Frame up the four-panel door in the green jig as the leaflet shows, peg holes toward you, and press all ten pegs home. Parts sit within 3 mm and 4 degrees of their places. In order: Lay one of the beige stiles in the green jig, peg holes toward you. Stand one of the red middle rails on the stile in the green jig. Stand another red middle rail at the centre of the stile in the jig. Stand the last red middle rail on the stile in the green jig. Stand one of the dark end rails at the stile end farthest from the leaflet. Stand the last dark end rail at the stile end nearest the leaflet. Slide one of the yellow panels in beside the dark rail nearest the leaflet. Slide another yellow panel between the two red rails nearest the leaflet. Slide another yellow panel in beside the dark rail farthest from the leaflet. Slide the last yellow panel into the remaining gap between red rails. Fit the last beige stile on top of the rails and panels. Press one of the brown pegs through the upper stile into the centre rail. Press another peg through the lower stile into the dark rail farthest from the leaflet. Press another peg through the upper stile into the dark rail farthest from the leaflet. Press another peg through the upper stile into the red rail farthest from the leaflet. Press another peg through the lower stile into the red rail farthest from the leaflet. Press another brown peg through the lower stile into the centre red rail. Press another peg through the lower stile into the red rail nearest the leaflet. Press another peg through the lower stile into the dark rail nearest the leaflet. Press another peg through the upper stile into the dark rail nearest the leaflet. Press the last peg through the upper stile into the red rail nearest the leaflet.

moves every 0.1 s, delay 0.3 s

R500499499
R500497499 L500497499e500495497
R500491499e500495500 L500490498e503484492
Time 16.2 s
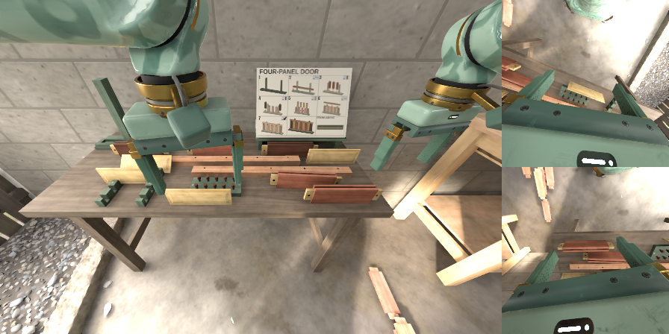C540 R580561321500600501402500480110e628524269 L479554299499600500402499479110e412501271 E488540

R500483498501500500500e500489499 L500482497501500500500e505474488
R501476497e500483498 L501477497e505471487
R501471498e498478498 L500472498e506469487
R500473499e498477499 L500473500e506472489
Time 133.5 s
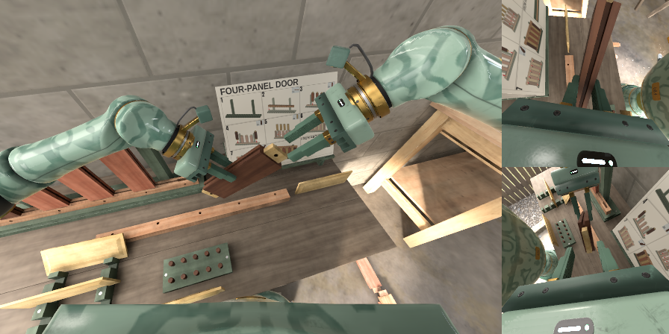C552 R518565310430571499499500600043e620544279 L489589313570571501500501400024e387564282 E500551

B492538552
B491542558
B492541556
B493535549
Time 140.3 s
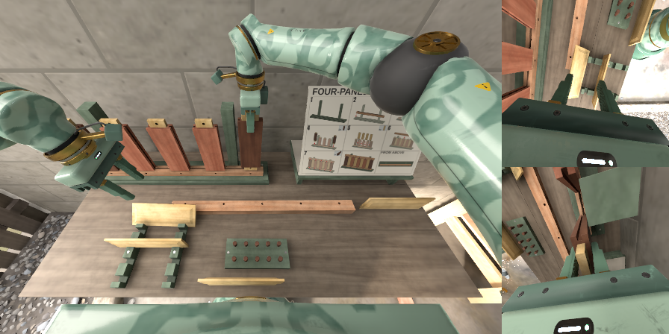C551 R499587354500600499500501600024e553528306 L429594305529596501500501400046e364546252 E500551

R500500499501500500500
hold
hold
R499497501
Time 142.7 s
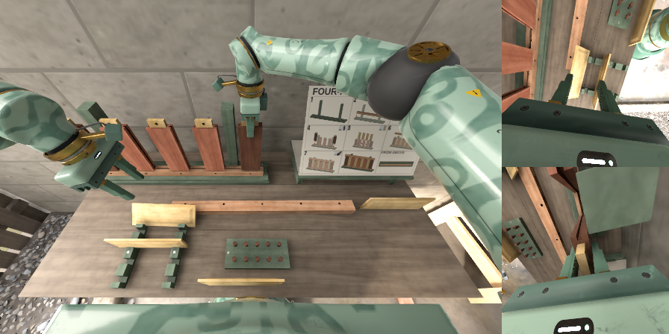C552 R499592354500600500500500600024e553531306 L429594305529596501500501400046e364545252 E500551

hold
hold
R500500500500500500500
hold
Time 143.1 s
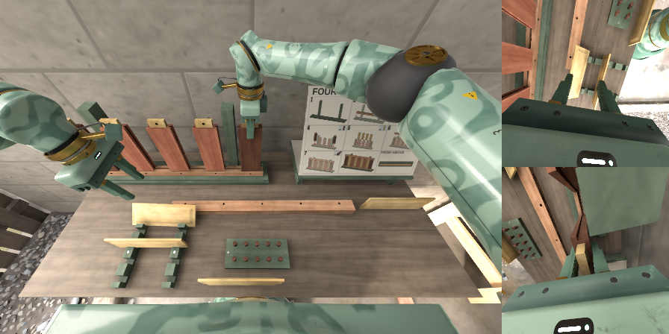C551 R499593354500600500500500600024e553532307 L429594305529596501500501400046e364546252 E500551

R500500500
hold
R500500500500500500513
L506496501500500498500
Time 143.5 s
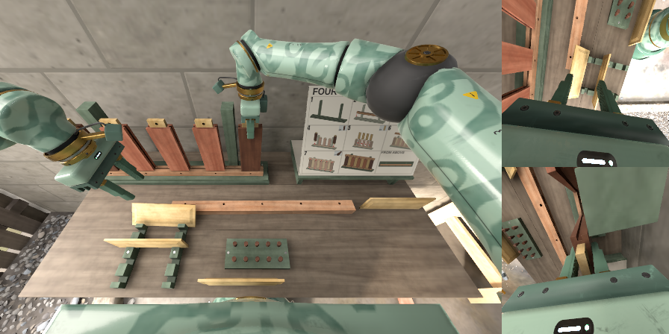C552 R499593354500600500500500600024e553532306 L429594305529596501500501400046e364546252 E500551

L515490502500500496496
R500492499 L526483503500500494500
R501482499 L536477504500500491497
R501470499 L542473505500500489500
R501461499 L544472505500500488497
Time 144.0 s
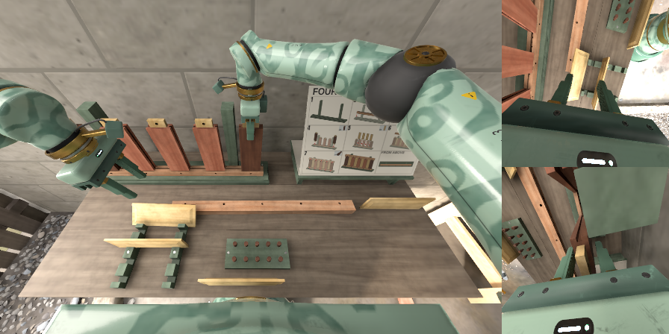C552 R499593354500600499500501600037e553531306 L433591306532595501500501400042e366546255 E500551

R514467497500500500497 L544471505500500488500
R533482494 L544470505500500488500
R547498492 L545471505500500488500
R553507491 L545471506501500488500
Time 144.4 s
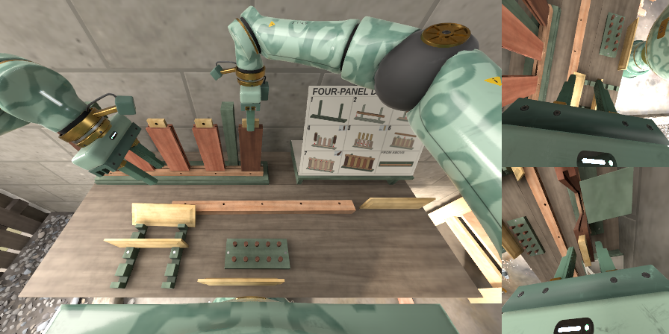C552 R499582354500600500500500600037e553525305 L449581308545590501500501400036e369548263 E500551

R554512490 L544471506500500488500
R553513488 L542472505500500489500
R553515486 L536475504500500490500
R552517484 L527481503500500492500
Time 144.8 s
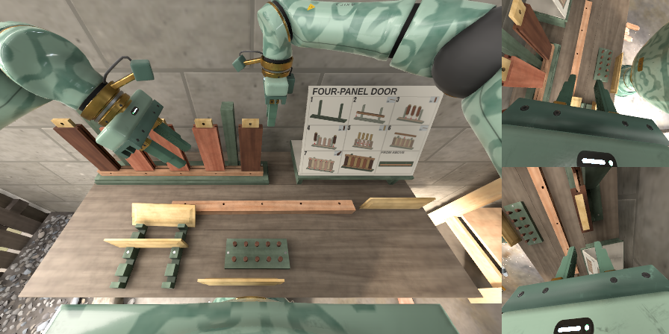C552 R516579351500600500500500600034e572521304 L468568310559581501500501400036e377550276 E500551

R551518482 L515489501
R550519481 L505496500501500498500
R549519481
R548519481
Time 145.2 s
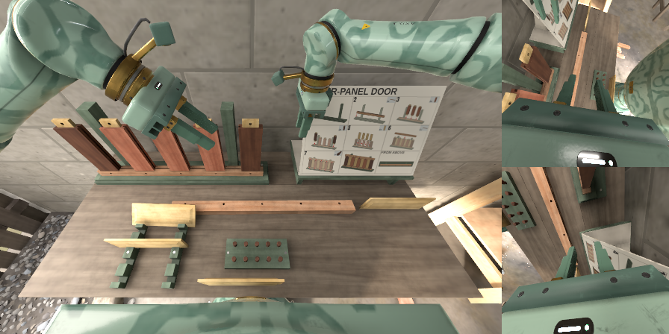C552 R541586345500600501500499600034e598524296 L484558313570571500500501400036e386551286 E500551

R548519480
R549520480
R548519481500500500500
R547519481
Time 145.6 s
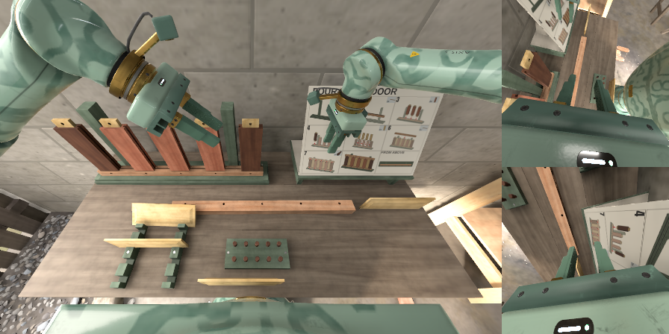C552 R559593339500600501500499600034e611528287 L484557313571571501500501400036e386551286 E500551

R548519481
R549520481
R548519481
R547519481
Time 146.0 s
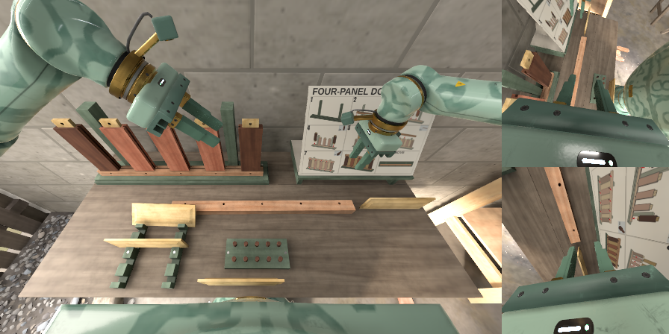C552 R580602331500600501500499600034e624532273 L484557313571571501500501400036e386551286 E500551

R540516484
R531512487
R518507492
hold
